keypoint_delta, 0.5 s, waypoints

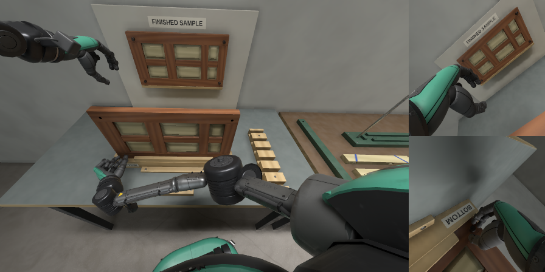R -329 487 322, 6 12 99, -91 41 1, 21, tips 15 27 125, 24 64 126, 6 63 125, -10 42 60, -22 40 55. L -291 181 436, 7 90 43, -15 43 -89, 42, tips 15 -18 124, 23 -75 125, 6 -75 125, -10 -40 66, -22 -39 60. Base. Head -18 41. Camera 1325, 2 72 69, 100 -3 0

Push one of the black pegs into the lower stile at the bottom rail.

R500498494504502500496506500t500500500i500503500m500504500r500500504l501500503 L500500500499503494501499503t500500500i500499500r500500500l500500500 B500500500
